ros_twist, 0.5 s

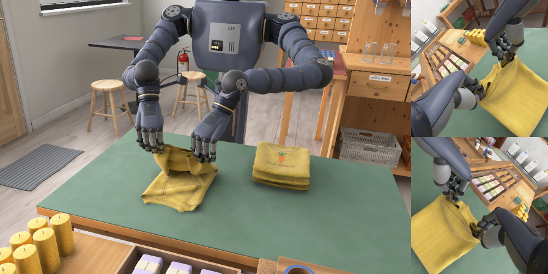R 648 -51 128, -12 5 -99, 91 39 -9, 0, tips 16 47 121, 20 59 126, 4 55 124, -13 51 122, -28 53 109. L 645 82 126, -11 -5 -99, -92 39 9, 0, tips 14 -51 120, 24 -57 126, 3 -57 126, -13 -49 122, -28 -51 110. Base. Camera 1461 321 583, -87 -25 -43, -29 96 3

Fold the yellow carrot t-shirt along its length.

right_twist: {linear: {x: 0.058, y: 0.000, z: -0.066}, angular: {x: -0.04, y: 0.06, z: 0.01}}
right_gripper: {position: 0.000}
right_thumb: {thumb_x: 0.000, thumb_y: 0.000, thumb_z: 0.000}
right_index: {index_x: 0.000, index_y: 0.000, index_z: 0.000}
right_middle: {middle_x: 0.000, middle_y: 0.000, middle_z: 0.000}
right_ring: {ring_x: 0.000, ring_y: 0.000, ring_z: 0.000}
right_little: {little_x: 0.000, little_y: 0.000, little_z: 0.000}
left_twist: {linear: {x: 0.055, y: 0.001, z: -0.064}, angular: {x: 0.03, y: 0.06, z: 0.01}}
left_gripper: {position: 0.000}
left_thumb: {thumb_x: 0.000, thumb_y: 0.000, thumb_z: 0.000}
left_index: {index_x: 0.000, index_y: 0.000, index_z: 0.000}
left_middle: {middle_x: 0.000, middle_y: 0.000, middle_z: 0.000}
left_ring: {ring_x: 0.000, ring_y: 0.000, ring_z: 0.000}
left_little: {little_x: 0.000, little_y: 0.000, little_z: 0.000}
cmd_vel: {linear: {x: 0.000, y: 0.000}, angular: {z: 0.000}}
